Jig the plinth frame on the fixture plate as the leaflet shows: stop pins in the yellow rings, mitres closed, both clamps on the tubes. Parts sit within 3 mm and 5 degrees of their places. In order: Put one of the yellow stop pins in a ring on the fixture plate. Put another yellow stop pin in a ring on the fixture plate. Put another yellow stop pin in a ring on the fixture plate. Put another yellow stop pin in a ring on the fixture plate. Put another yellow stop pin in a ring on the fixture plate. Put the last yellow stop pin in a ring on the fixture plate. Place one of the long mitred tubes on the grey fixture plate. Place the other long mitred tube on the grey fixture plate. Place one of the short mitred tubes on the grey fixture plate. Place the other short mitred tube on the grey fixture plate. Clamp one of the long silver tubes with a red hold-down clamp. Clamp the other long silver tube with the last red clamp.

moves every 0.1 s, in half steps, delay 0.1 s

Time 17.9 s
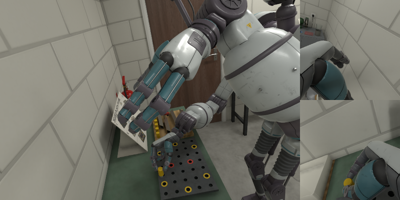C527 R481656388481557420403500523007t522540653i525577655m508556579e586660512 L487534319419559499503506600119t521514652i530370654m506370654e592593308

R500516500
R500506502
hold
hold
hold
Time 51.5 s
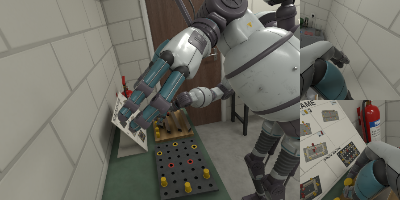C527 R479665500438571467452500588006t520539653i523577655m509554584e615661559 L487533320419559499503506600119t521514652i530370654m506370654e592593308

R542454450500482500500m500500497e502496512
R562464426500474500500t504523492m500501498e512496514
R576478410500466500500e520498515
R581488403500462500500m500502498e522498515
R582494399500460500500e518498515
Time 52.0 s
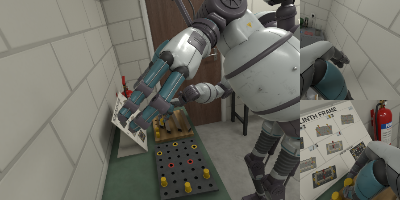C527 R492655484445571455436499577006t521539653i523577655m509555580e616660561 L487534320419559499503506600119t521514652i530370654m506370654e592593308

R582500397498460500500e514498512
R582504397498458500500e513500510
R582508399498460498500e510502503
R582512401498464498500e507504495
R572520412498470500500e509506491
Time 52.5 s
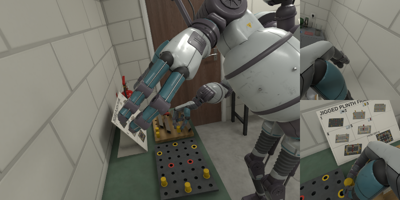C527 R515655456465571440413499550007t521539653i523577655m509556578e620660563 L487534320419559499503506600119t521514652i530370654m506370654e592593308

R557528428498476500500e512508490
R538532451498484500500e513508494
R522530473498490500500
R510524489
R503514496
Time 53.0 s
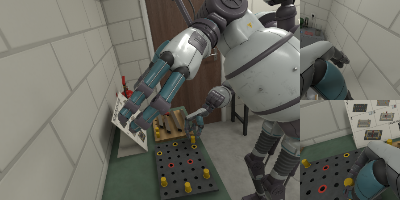C527 R529662440476571434406500533007t521539653i523577655m509556578e623663560 L487534319419559499503506600119t521514652i530370654m506370654e592593308

R500508500
hold
Rt505523493
hold
R500500500
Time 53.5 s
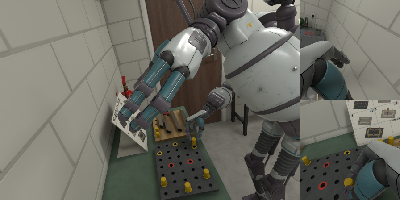C527 R529664439477571433405500533007t521539653i523577655m509556578e624663560 L487534320419559499503506600119t521514652i530370654m506370654e592593308

R498502500501500496500
R496506499499500494500
R496508499
R500510500
R502510500
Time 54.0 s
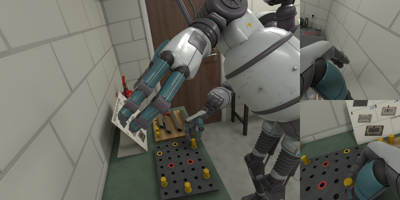C527 R529665439479571433406503533007t521539653i524577655m509556578e623663560 L487534320419559499503506600119t521514652i530370654m506370654e592593308

R500510500
R500510500
R500510500
R500510500
R500510500
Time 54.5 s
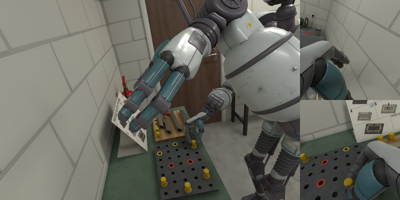C527 R529668439479571433406503533007t521539653i524577655m509556578e625663560 L487534320419559499503506600119t521514652i530370654m506370654e592593308

hold
R502502500
hold
hold
Rt503518495i503482494
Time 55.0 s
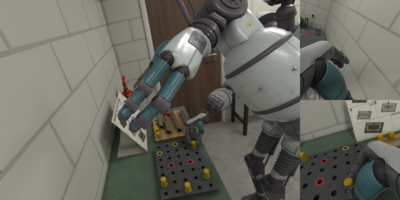C527 R529669439479571433406503533008t521538653i524577655m509556578e626663560 L487534320419559499503506600119t521514652i530370654m506370654e592593308

Rt501506499i501494499
Rt500499500i500501500
hold
Rt500499500
Ri500500499
Rt500497500i499502500
Rt500493500i499507500m500498503
Rt500494500i499507500m500500505
Rt500497500i499503500m500499510
Rm500499509
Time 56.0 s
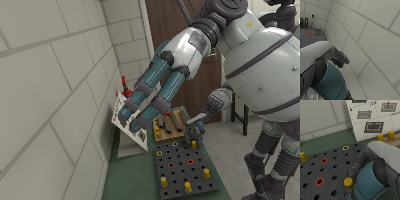C527 R529670439479571433406503533019t521531653i522585655m509555582e626663560 L487534320419559499503506600119t521514652i530370654m506370654e592593308

Rt500501500i500499500m500499506
Rm500499504
R498498500m500500503
hold
R500494502
R501488504m500501501e493494507
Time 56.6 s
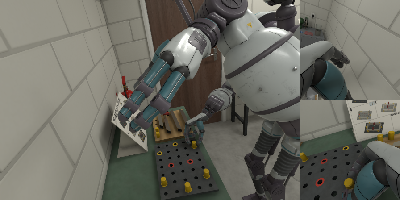C527 R529669439479571433406503533017t521532653i522585655m509554592e625663560 L487534320419559499503506600119t521514652i530370654m506370654e592593308

R503476509e488490510
R500466516e486490514
R487458530500502500500e485486522
R471458546498504502500e485480532
R452462566493508503500e489472545
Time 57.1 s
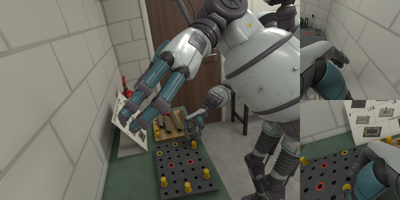C527 R528662443478571433406503533018t521532653i522585655m509554593e623661563 L487534320419559499503506600119t521514652i530370654m506370654e592593308

R437478584491510503500e496466554
R423488596491512505500e502464557
R416496603491514507500e506464554
R415508605491514507500e511470548
R416514601491514507500e512474538
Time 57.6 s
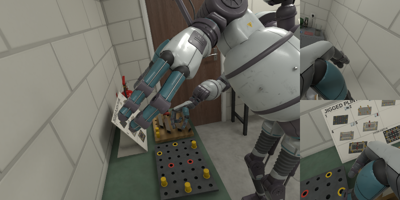C527 R510656465469565431409502542018t521532653i522585655m509554593e622652577 L487534320419559499503506600119t521514652i530370654m506370654e592593308

R419522597493512507500e512480528
R426528590493512507500e509486520
R443536572495510505500
R458534552497508504500
R475526529
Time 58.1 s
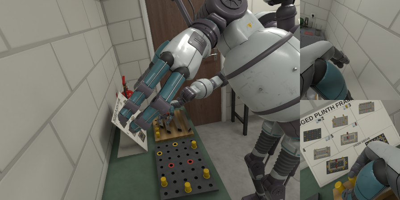C527 R489662489459559430414501550018t521532653i522585655m509554593e624646585 L487534320419559499503506600119t521514652i530370654m506370654e592593308

R490520511500502502500
R498510502
hold
hold
R488502496
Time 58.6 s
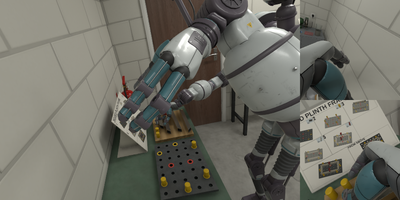C527 R486666493457558430415500552018t521532653i522585655m509554593e624647584 L487534320419559499503506600119t521514652i530370654m506370654e592593308

R477502492
R473502492
R475502490498502500500
R483510491
R491516491500500500500
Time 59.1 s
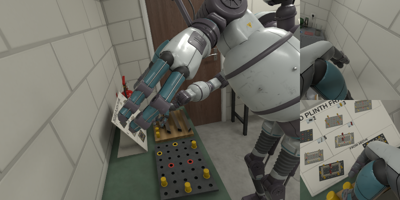C527 R481666492457557430415500552018t521532653i522585655m509554593e620649581 L487534320419559499503506600119t521514652i530370654m506370654e592593308

R495518491e495504491
R495520491e495506491
R495518493e498508490
R497514493e500508490
R496504497
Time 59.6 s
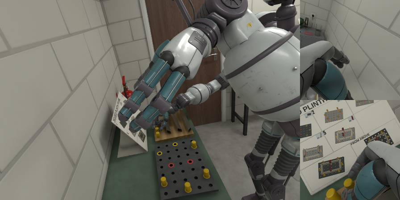C527 R479672489457557430415500552018t521532653i522585655m509554593e619651578 L487534320419559499503506600119t521514652i530370654m506370654e592593308

hold
hold
hold
Rt500502500i500497500
Rt500505500i501494500
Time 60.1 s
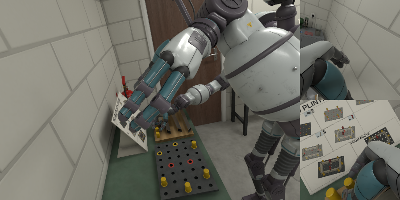C527 R479672489457557430415500552018t521532653i522585655m509554593e619651578 L487534320419559499503506600119t521514652i530370654m506370654e592593308

Rt500505500i501494500
Rt500505500i501494500
Rt500505500
Rt500502500i500499500
Rt501508498i501490497m500500498
Rt502516495i503482494m500499496
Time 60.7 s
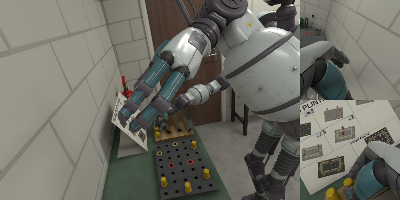C527 R478672489457557430415500552009t521537654i523579656m509555593e619651578 L487534320419559499503506600119t521514652i530370654m506370654e592593308

Rt502523492i504475491
R500496500i504477492m500500496
R500490500i504476492m500500496
R500480500m500500496
R500470500m500500496
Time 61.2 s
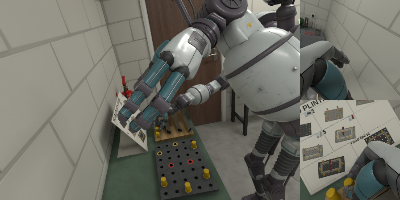C527 R478671489457557430415500552006t521539653i524577655m509554587e619651578 L487534320419559499503506600119t521514652i530370654m506370654e592593308

R503456496
R508446489t503523492m500500496e486486512
R518444472500498500500
R532448450m500500496
R548462424500496500500
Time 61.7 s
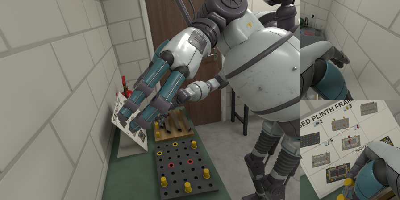C527 R480660486457557430415500552006t521539653i524576655m509554582e616649579 L487534320419559499503506600119t521514652i530370654m506370654e592593308

R559476406500494500500m500501498e502530458
R564492394500492500500e506536448
R566504395500494500500e513540441
R558520408500494500500e519538442
R545528428e521532453
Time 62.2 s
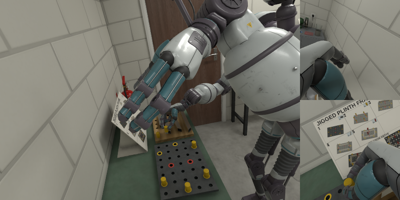C527 R496655462460557428412500548007t521539653i524576655m509555579e618658567 L487534320419559499503506600119t521514652i530370654m506370654e592593308

R531532454
R518532474
R506522489498498500500
R503516496
hold
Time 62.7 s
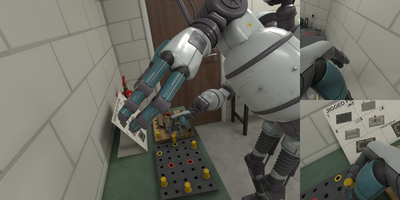C527 R503663450462557427412500547007t521539653i524576655m509555579e623663559 L487534320419559499503506600119t521514652i530370654m506370654e592593308

hold
R500500502
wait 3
R500500500
R500502500500500498500
R500504500
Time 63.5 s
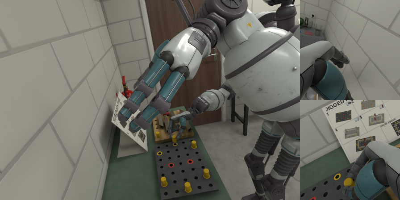C527 R503664450462557427411500546007t521539653i524576655m509555579e624663559 L487534320419559499503506600119t521514652i530370654m506370654e592593308

R500506500
R500508500
R500508500
R500508500
R500510500500500498500t504523493m500501500
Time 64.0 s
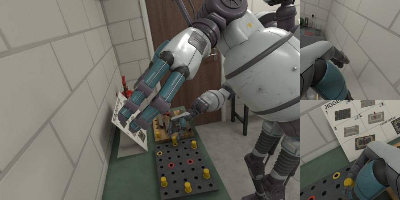C527 R503666450463557427411501546007t521539653i524576655m509555579e624664559 L487534320419559499503506600119t521514652i530370654m506370654e592593308

R500512500
R500512500
R500512500
R500510500
R502508500
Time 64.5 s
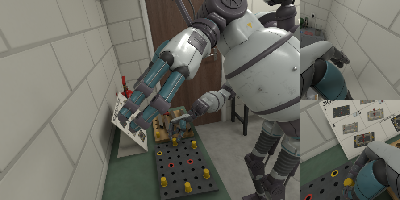C527 R503669450463558427411502546007t521538653i524576655m509556579e625664558 L487534320419559499503506600119t521514652i530370654m506370654e592593308

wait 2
R500500500
hold
Rt502512497i502488497
Rt500501500i500499500
Rt500499500i500501500
hold
Rt500499500i500500499
Ri500501500
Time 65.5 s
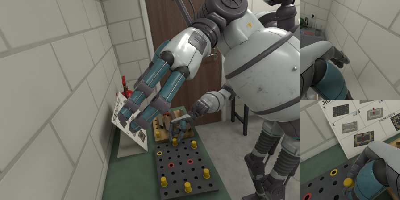C527 R503670450463558427411502546011t521536653i524579655m509556579e625664558 L487534320419559499503506600119t521514652i530370654m506370654e592593308

Rt500495500i499505500m500500501
Rt501493500i499507500m500501504
Rt500495500m500498509
Rt500499500i500502500m500498509
Rm500499508
Rm500499504
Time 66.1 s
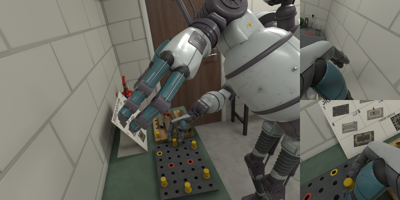C527 R503670450463558427411502546019t521531653i523585655m509554588e625664558 L487534320419559499503506600119t521514652i530370654m506370654e592593308

R500498500t500501500m499500503
Rm499500502
R500496502m500501502
R502494502e497494508
R503484507m500500501e494492511
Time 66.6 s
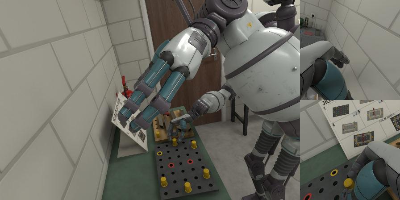C527 R503669450463558427411502546018t522532653i523585655m509554592e625664558 L487534320419559499503506600119t521514652i530370654m506370654e592593308

R502472510e494492515
R499466522e491488521
R491456535500502500500e485482530
R476458553500504502500e484474540
R461472573500504502500e485470548
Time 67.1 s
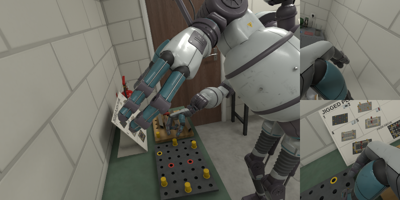C527 R502660456462558428412501547018t522532653i523585655m508554593e623661563 L487534319419559499503506600119t521514652i530370654m506370654e592593308

R449490583500506502500e488468551
R444514587500506500500
R448526577500506500500
R460534561500504502500
R476532537
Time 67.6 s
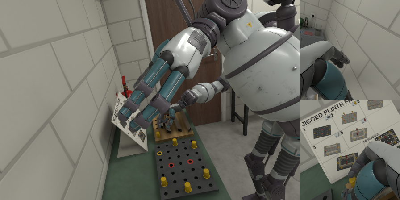C527 R489661477458557429414501551017t522532653i523585655m508554593e620653575 L487534320419559499503506600119t521514652i530370654m506370654e592593308

R489526519
R495514505
R500506500500502500500
R500500500
hold
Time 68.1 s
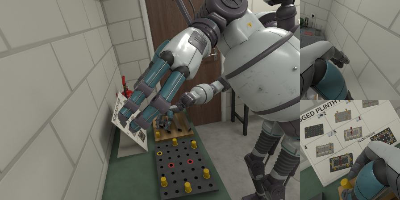C527 R487666481457557430415500552017t522532653i523585655m508554593e622653576 L487534320419559499503506600119t521514652i530370654m506370654e592593308

hold
R488500496502500500500
R477502492e475498492
R471502490
R473506490
R481510491
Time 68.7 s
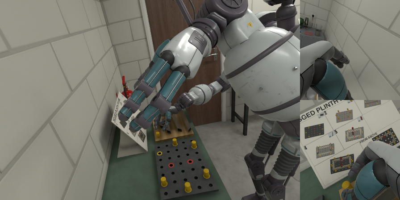C527 R483666480457557430415500552017t522532653i523585655m508554593e618653574 L487534320419559499503506600119t521514652i530370654m506370654e592593308

R491516493
R495518491
R495520491
R495518491
R497514493
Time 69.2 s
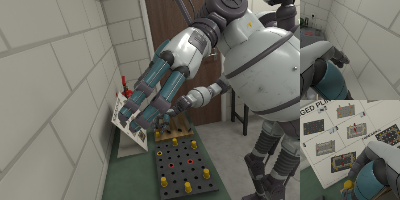C527 R480670477457557430415500552017t522532653i523585655m508554593e617655570 L487534320419559499503506600119t521514652i530370654m506370654e592593308

hold
hold
R500500500
hold
Rt500502500i500497500
Rt500505500i500494500
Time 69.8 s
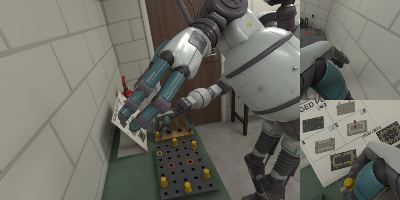C527 R479672477457557430415500552017t522532653i523585655m508554593e617656569 L487534320419559499503506600119t521514652i530370654m506370654e592593308

Rt500505500i501494500
Rt500505500i501493500
Rt500505500i501494500
Rt499500500i500498500
Rt500508498i501490497m500500498
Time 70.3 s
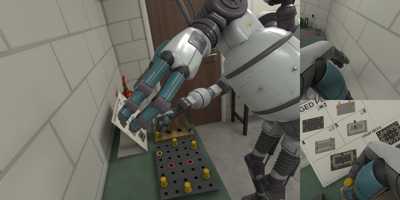C527 R479672477457557430415500552009t522537654i524578656m508554593e617656569 L487534320419559499503506600119t521514652i530370654m506370654e592593308

Rt502517494i503482493m500499496
Rt503524492i504476491
R500496500i504478492m500500496
R500492500t502524492i503478492m500500496
R500482500m500500496
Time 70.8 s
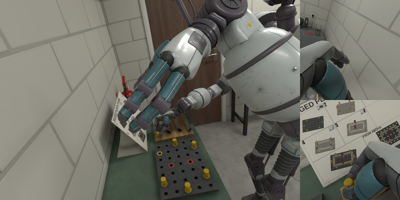C527 R479672476457557430415500552006t521538653i524576655m508554589e617656569 L487534320419559499503506600119t521514652i530370654m506370654e592593308

R500472500t503524492m500500496e488490510
R500458498e482486513
R499448492m500500496
R500446472500498498500
R500448449500496500500m500500497
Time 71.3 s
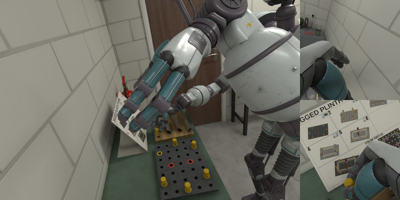C527 R479664476457557430415500552006t521538653i524576655m509554583e614654571 L487534320419559499503506600119t521514652i530370654m506370654e592593308

R499460423500494500500m500501498e458508455
R499474401500494500500e455514439
R499490387500492500500m500502498e457520425
R499506387500492500500e466524420
R500518403500494500500e479522428
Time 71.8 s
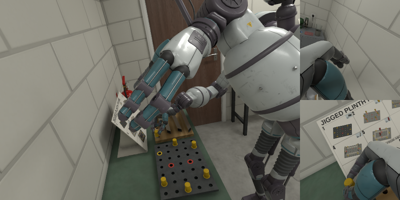C527 R479655454461558428412500548007t521538653i524576655m509555579e603657557 L487534320419559499503506600119t521514652i530370654m506370654e592593308

R501526425500496502500e488518444
R501530454500496500500e499512464
R502530476500498500500e505510479
R499518492
R502516498
